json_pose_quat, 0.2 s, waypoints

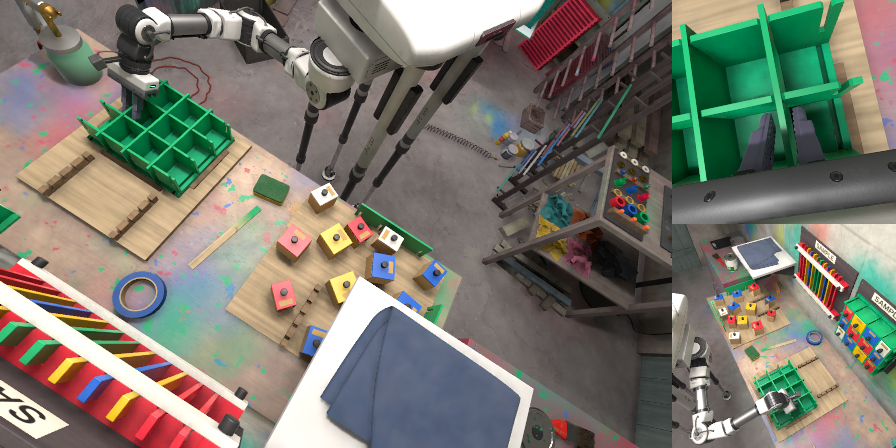R 711 -242 973, 47 19 -86, 39 -92 0, 20. Base. Camera 748 466 1753, -38 -16 -91, -78 59 22
{"arm": {"position": [0.711, -0.242, 0.973], "rotation": [0.050, -0.946, -0.193, -0.257], "gripper": 0.020}, "base": [0.000, 0.000, 0.000]}

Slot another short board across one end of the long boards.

{"arm": {"position": [0.712, -0.240, 1.006], "rotation": [0.050, -0.946, -0.193, -0.256]}}
